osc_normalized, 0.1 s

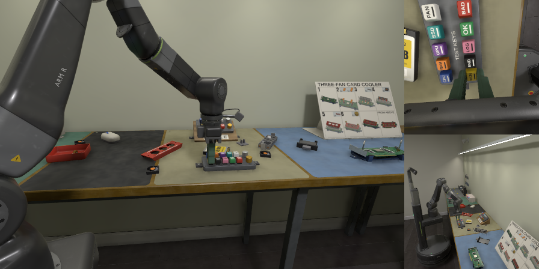R 267 -479 39, 0 0 -100, -96 27 0, 18. Base. Camera -287 -230 323, 88 -35 -31, -36 -93 1

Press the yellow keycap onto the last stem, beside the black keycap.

[0.000, 0.000, 0.003, 0.000, 0.000, 0.000, 0.40, 0.000, 0.000, 0.000]
